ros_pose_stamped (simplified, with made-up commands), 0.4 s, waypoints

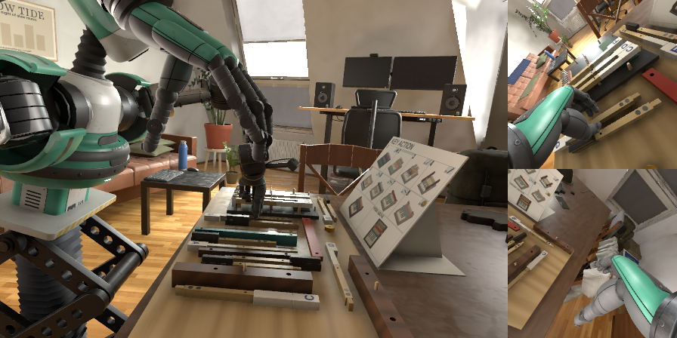R 418 -384 304, 1 0 -100, 100 -1 1, 96, tips 15 -12 123, 21 106 124, 4 106 125, -13 107 122, -28 104 102. L 464 178 41, -1 5 -100, 0 -100 -5, 17, tips 15 -31 125, 24 -63 125, 6 -63 126, -10 -40 66, -21 -39 59. Base. Camera 486 -734 352, -4 98 -20, 100 5 5
right_pose: {position: {x: 0.4176, y: -0.3837, z: 0.3044}, orientation: {x: 0.710, y: 0.705, z: 0.005, w: 0.003}}
right_gripper: {position: 0.0960}
right_thumb: {thumb_x: 0.0150, thumb_y: -0.0120, thumb_z: 0.1231}
right_index: {index_x: 0.0211, index_y: 0.1057, index_z: 0.1242}
right_middle: {middle_x: 0.0040, middle_y: 0.1063, middle_z: 0.1253}
right_ring: {ring_x: -0.0125, ring_y: 0.1067, ring_z: 0.1216}
right_little: {little_x: -0.0281, little_y: 0.1044, little_z: 0.1022}
left_pose: {position: {x: 0.4638, y: 0.1783, z: 0.0409}, orientation: {x: -1.000, y: -0.003, z: 0.003, w: 0.027}}
left_gripper: {position: 0.0168}
left_thumb: {thumb_x: 0.0151, thumb_y: -0.0308, thumb_z: 0.1248}
left_index: {index_x: 0.0237, index_y: -0.0626, index_z: 0.1254}
left_middle: {middle_x: 0.0063, middle_y: -0.0625, middle_z: 0.1255}
left_ring: {ring_x: -0.0097, ring_y: -0.0403, ring_z: 0.0662}
left_little: {little_x: -0.0210, little_y: -0.0394, little_z: 0.0593}
base: {forward: 0.0000, left: 0.0000, turn_left: 0.000}

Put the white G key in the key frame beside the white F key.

right_pose: {position: {x: 0.4170, y: -0.3844, z: 0.3038}, orientation: {x: 0.707, y: 0.707, z: 0.000, w: 0.000}}
right_thumb: {thumb_x: 0.0149, thumb_y: -0.0120, thumb_z: 0.1231}
left_pose: {position: {x: 0.4642, y: 0.1779, z: 0.0272}, orientation: {x: -1.000, y: -0.003, z: 0.002, w: 0.026}}
left_gripper: {position: 0.0175}
left_thumb: {thumb_x: 0.0143, thumb_y: -0.0301, thumb_z: 0.1248}
left_index: {index_x: 0.0237, index_y: -0.0617, index_z: 0.1254}
left_middle: {middle_x: 0.0063, middle_y: -0.0621, middle_z: 0.1255}
left_ring: {ring_x: -0.0098, ring_y: -0.0408, ring_z: 0.0656}
left_little: {little_x: -0.0207, little_y: -0.0394, little_z: 0.0589}
base: {forward: 0.0000, left: 0.0001, turn_left: 0.000}
